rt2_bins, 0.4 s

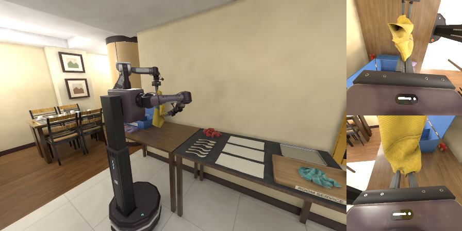R 519 -55 251, -1 87 -50, 100 1 0, 20. L 518 69 521, -1 0 -100, -100 -1 1, 2. Base. Camera -664 -966 656, 80 55 -26, 56 -83 -3

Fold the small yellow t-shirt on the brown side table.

0 128 123 134 129 128 128 115 128 128 128 128 128 128 255 128 128 128
